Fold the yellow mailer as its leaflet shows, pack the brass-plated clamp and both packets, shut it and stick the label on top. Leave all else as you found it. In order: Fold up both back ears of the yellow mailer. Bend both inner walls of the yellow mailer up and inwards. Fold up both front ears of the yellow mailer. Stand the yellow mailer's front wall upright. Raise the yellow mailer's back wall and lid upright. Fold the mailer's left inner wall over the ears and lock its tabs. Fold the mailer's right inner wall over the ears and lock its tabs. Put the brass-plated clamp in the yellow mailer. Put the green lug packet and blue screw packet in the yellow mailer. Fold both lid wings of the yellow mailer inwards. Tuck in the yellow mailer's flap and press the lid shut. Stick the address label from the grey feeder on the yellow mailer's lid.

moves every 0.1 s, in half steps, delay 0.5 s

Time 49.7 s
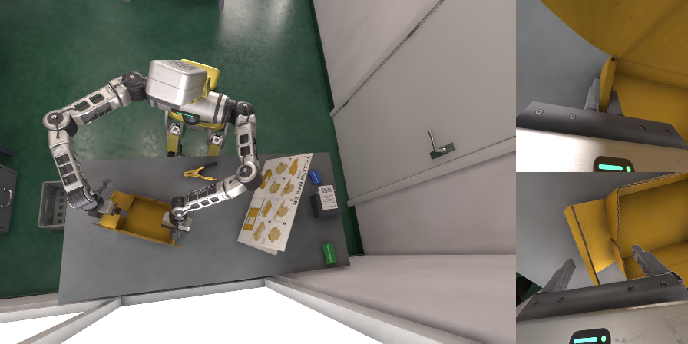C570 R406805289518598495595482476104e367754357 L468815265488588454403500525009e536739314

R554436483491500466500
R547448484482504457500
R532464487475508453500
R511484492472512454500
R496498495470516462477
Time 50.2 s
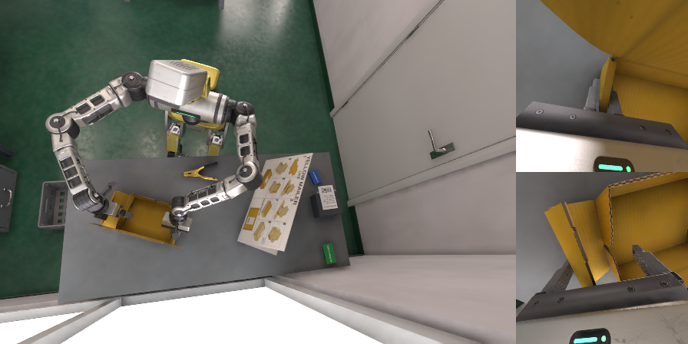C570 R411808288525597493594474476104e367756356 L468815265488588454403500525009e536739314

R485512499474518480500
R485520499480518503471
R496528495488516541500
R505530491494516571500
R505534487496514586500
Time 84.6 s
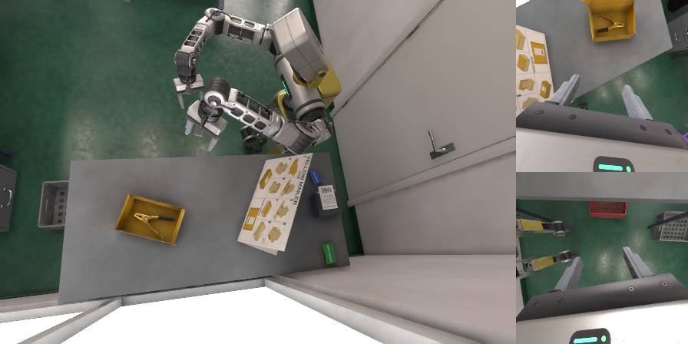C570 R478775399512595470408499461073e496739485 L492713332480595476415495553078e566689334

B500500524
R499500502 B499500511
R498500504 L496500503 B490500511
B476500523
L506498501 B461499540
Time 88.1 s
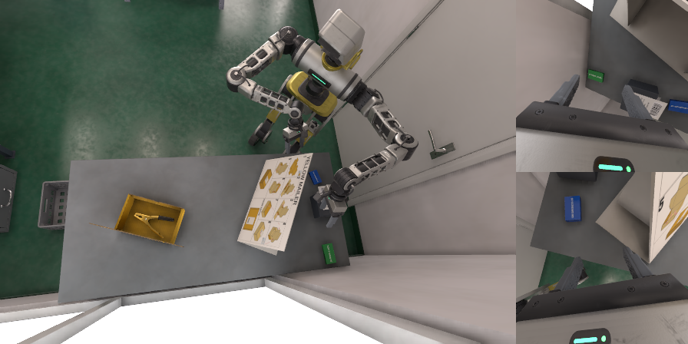C570 R603797367523584450414494450073e523754427 L617758280504588452504548588078e676709343

R547522443499506497500 L552594439496560455500e499556488
R522512466499502497500 L550592443498558456500e490552488
R505504487 L546586447498554456500e486550493
L536574456499546463500
L526556466499534472500
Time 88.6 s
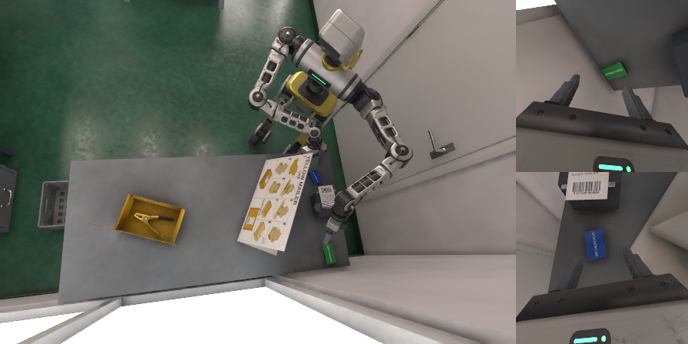C570 R630807346524579444408499460073e553764410 L632785262507583445574533559078e682726339

L515530481498520486500
hold
hold
hold
hold
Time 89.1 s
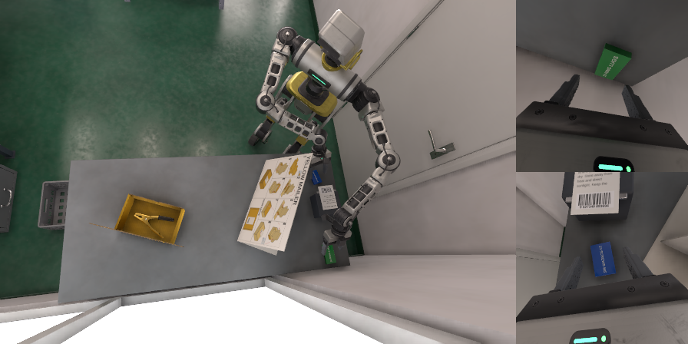C570 R633808341524579443408500461073e557765409 L643806250510580440598504521078e679737337

hold
R498500499 L498500499
R496500498
L498500499
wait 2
R504522500 L503520499
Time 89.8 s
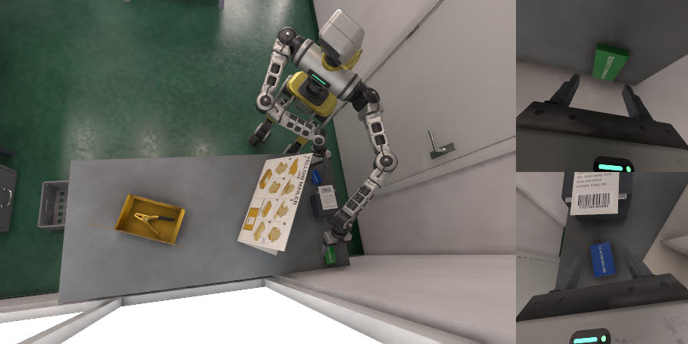C570 R633808341524579443408500461073e557765409 L644808248510579439599500516078e678739337

R506540501 L506540501
R506544501 L506546501
R504536502500502500470 L504536500500498500470
R502522501 L501522498
R500512500 L500512500
R500502500
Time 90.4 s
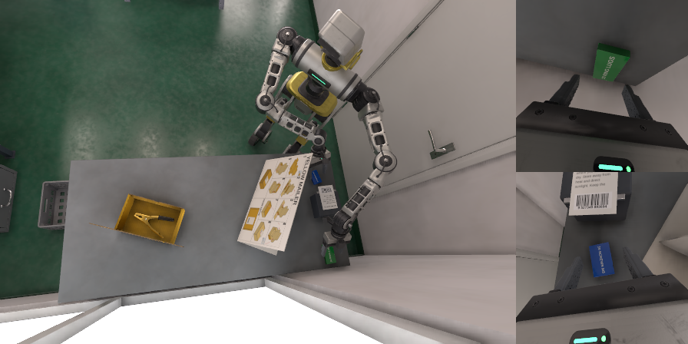C570 R633810341524579443408500461073e557765409 L644809248510579439599500516078e677740337

R500500500 L499502502
R500494500 L499496502
R496484503 L495486502
R481458515 L477458501
R464436526 L455434504
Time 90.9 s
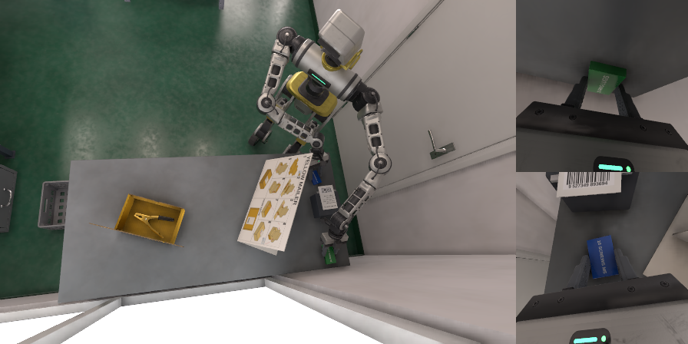C570 R634817341524578443408500462044e559769410 L645817248510579439599500517049e675744336

R457428530 L447428506
R464440526 L453438507
R480464517 L474464502e487480500
L491486500e493486501
hold
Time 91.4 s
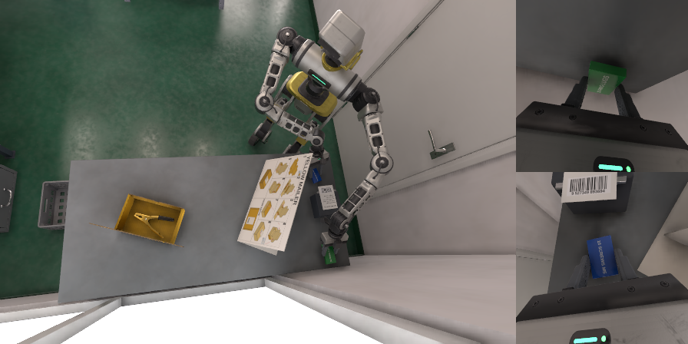C570 R631811343524579443408500462044e556768410 L642811248510579439599500517049e676742336

hold
R478490516496500498500 L492474512
R454478532491498495500 L481444524
R429466551491496495500 L469414538
R414460561495492497500 L464398547
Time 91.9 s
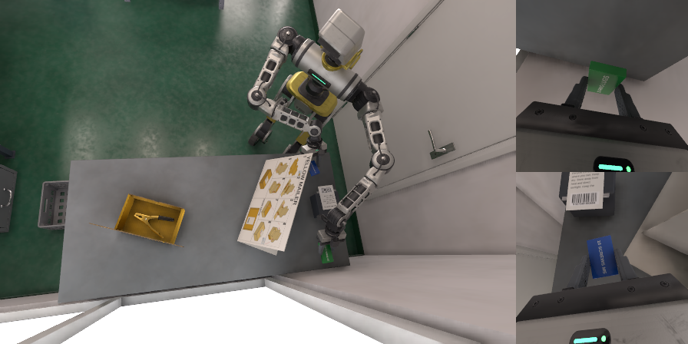C570 R625801348524579443408500462044e547762412 L634801249510579439599500517049e672736336

R402456566e398470575 L463390550
R396456565500496500500e400464588 L462388552
R393458566e411464598 L457390557
R391460563502498501500e420464610 L454392557e487444516
R389460562504500502500e432462618 L453392561
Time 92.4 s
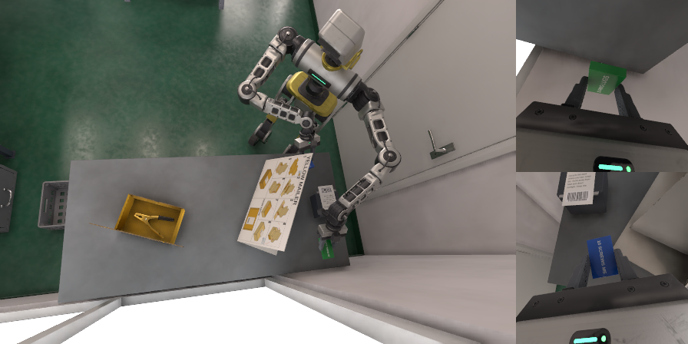C570 R614796356527575440408501460044e537762418 L629788255510579439599500516049e675731337

R387460561504500502500e445462627 L452390563
R386462558505502503500e456464633 L451394565
R386462555505504503500e473466630 L451402565
R386464554504504502500e487472629 L458422555
R391466549504504502500e498478616 L467442542
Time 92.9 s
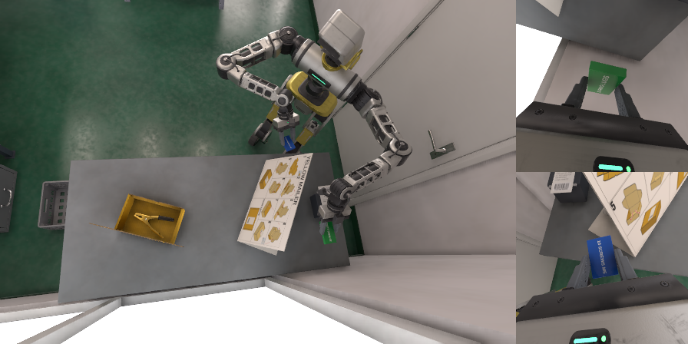C570 R586785373528575440410500457044e512754442 L618758270510579439599500517049e675717340

R407472540504504502500e506482589 L482470522
R431478529
R462488516502502501500
L501500498
R498500499 L500500500
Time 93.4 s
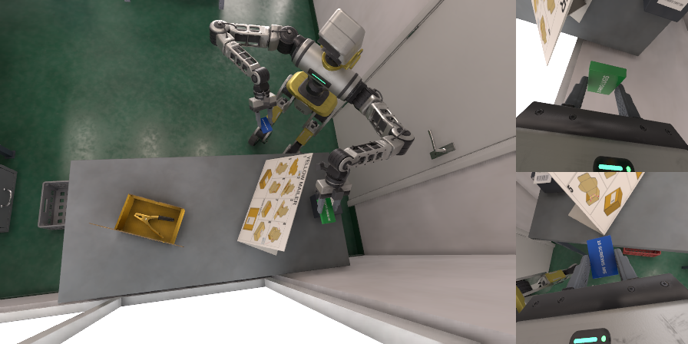C570 R556775389526578442408500460044e503745477 L606733286510579439599500517049e668703345

hold
B501500499
B501500494
R500500500 B500500483
B499500470
R498500504 B500500459
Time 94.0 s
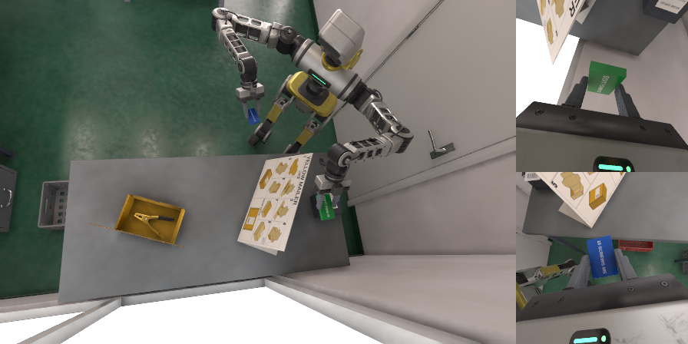C570 R544771394524579443408500462044e504742491 L605731288510579439599500517049e665702347

L497500501 B500500449
L496500500 B500500439
B500500432
R501498503 B500500427
L499500502500502500500 B500500423
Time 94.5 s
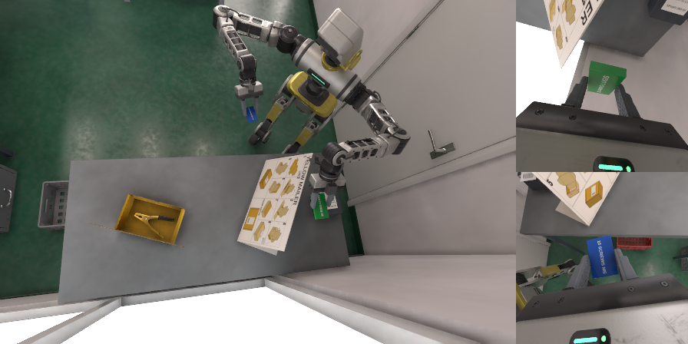C570 R541771398521579442406500466044e506742497 L597731289507579439599500512049e660702345

B500500421
R499500502 B500500422
B500500425
R500500500 B500500430
B500500436
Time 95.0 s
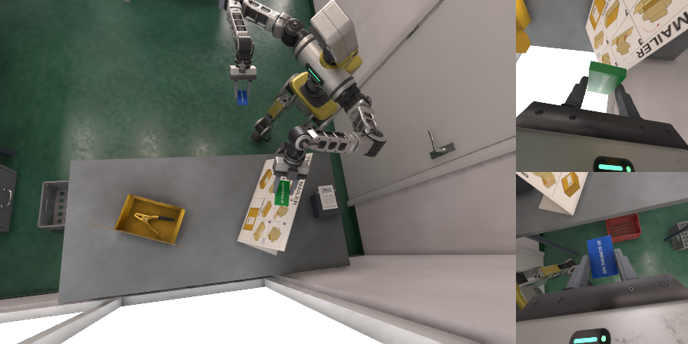C570 R531771420507579439401500488044e519742524 L560731301493579439599500489049e634702341

B500500444
R501500498 L501500498 B500500454
B500500466
L502500496 B500500477
B500500489
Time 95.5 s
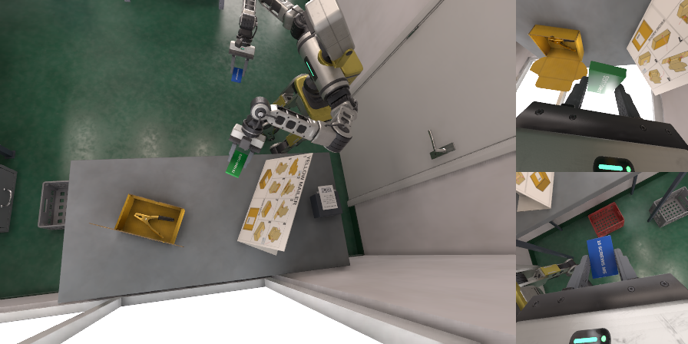C570 R526771449490579439401500516044e543742552 L520731326476579444592500461049e603702344

R499500497 L504498497
hold
L501500498
hold
hold
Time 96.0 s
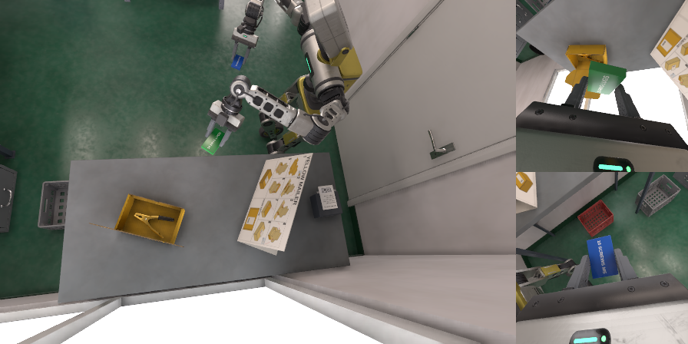C570 R526771465480579441405500532044e560742564 L502731345468579448585500447049e586702349

hold
B501500500
B505500500
B511500500
B518500500
B524500501
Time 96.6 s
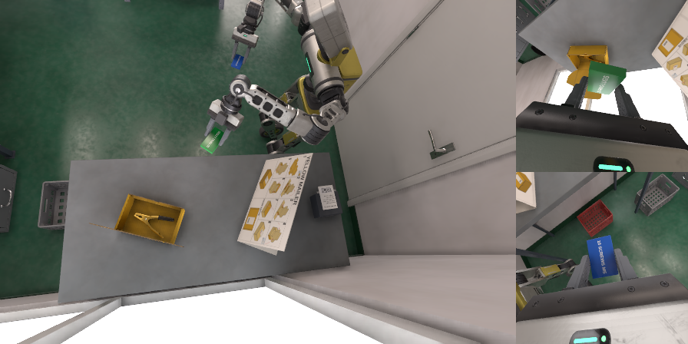C570 R526771465480579442405500532044e560742564 L502731345467579448585500447049e586702349

B530500501
B537500501
B543500500
B548500500
B552500501
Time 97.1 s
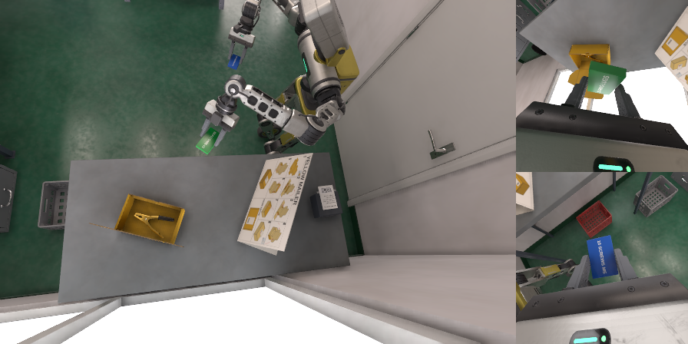C570 R521771464480579442405500532044e556742563 L496731344467579448585500447049e582702348

B556500501
B561500501
B565500501
B568500502
B570500501
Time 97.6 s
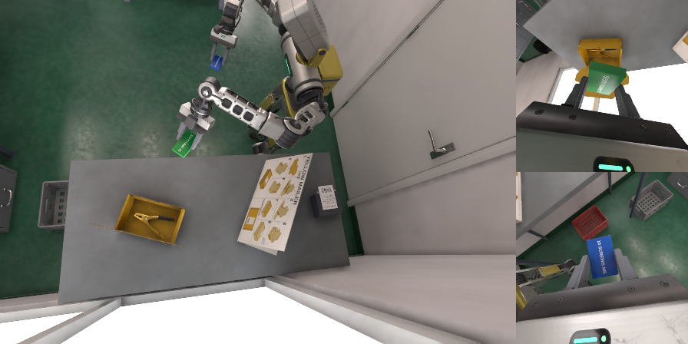C570 R499771459480579442405500532044e536742559 L475731339467579448585500447049e562702343

B572500501
B573500501
B574500502
B575500501
B575500501
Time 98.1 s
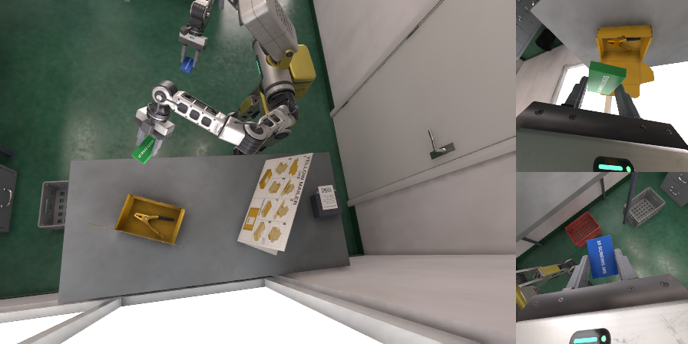C570 R466771451481579441405500531044e503742551 L443731331468579448585500447049e530702336

B573501501
B571501502
B569500501
B567500501
B564500501
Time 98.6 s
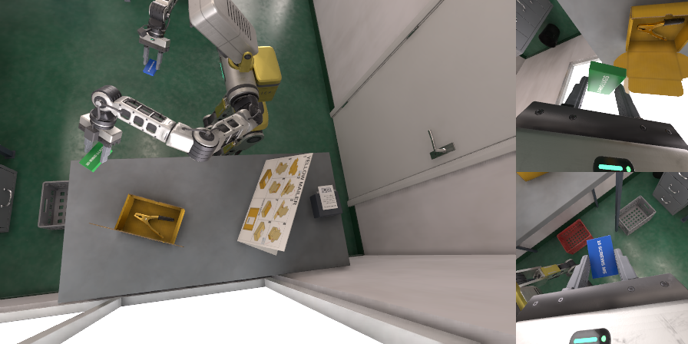C570 R427771442481579441405500531044e464742542 L404731321468579448585500448049e493702327

B560500501
B556500501
B551500501
B546500501
B540500501
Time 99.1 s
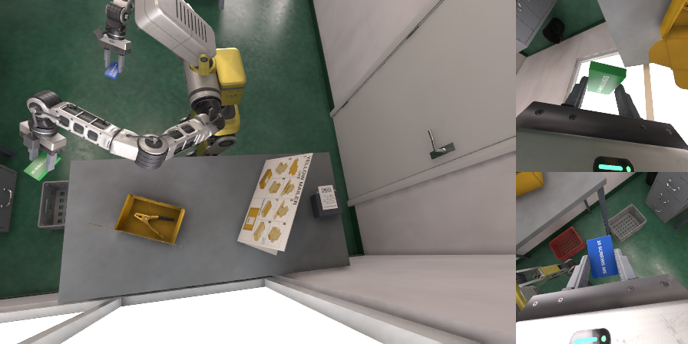C570 R391771433481579441405500531044e427742533 L368731312468579448585500448049e456702318

B535500501
B529500500
B522500500
B516500500
B509500500
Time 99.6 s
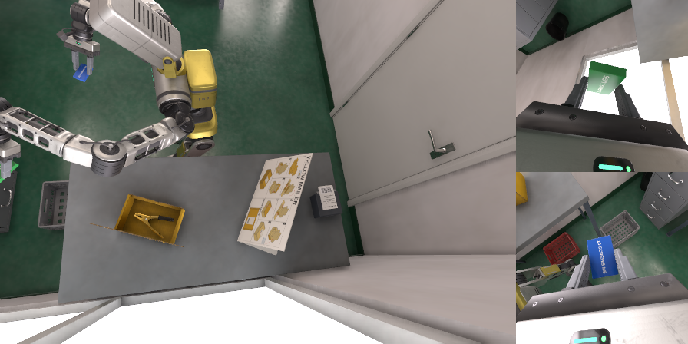C570 R364771426482579441405500530044e398742527 L342731305468579448586500448049e428702312

hold
hold
hold
B501500503
B501500510
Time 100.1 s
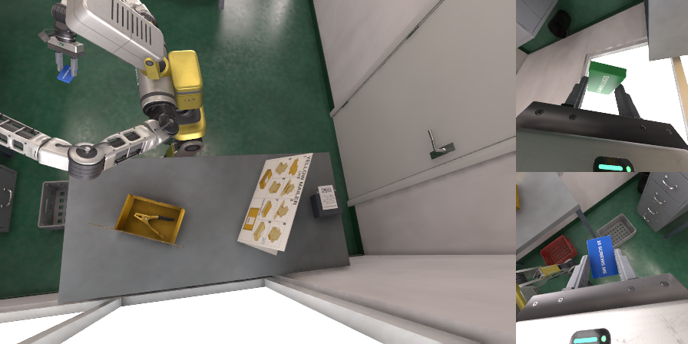C570 R351771423482579441405500530044e384742523 L329731302468579448586500449049e414702308

B501500519
B500500528
R501500498 L503500499 B500500537
L501500498 B500500546
L502500496 B500500553
